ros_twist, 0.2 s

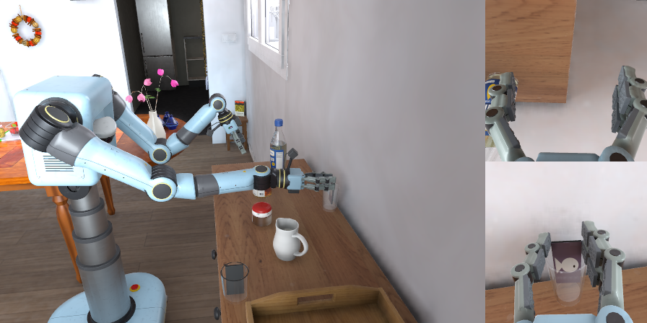R 853 -186 110, 99 -15 -4, -15 -99 0, 37. L 608 241 73, 43 0 -90, 0 100 0, 104. Camera 470 -1180 630, 9 91 -40, 99 -11 -3

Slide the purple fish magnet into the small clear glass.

right_twist: {linear: {x: -0.002, y: 0.003, z: -0.001}, angular: {x: 0.00, y: 0.00, z: 0.00}}
right_gripper: {position: 0.049}
left_twist: {linear: {x: 0.000, y: 0.000, z: 0.000}, angular: {x: 0.00, y: 0.00, z: 0.00}}
left_gripper: {position: 0.104}
